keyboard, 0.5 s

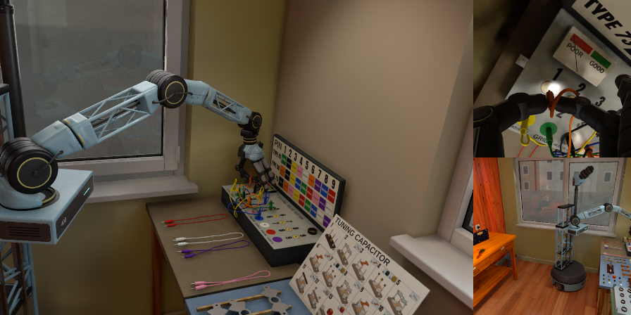R 125 749 1713, 12 99 -2, 80 -10 -59, 6, tips 0 -18 158, 30 98 176, 0 12 159, -30 97 175. Base. Camera 1631, 3 35 94, 100 -8 0

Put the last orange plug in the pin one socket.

> a1 f8 w1 i1 x6
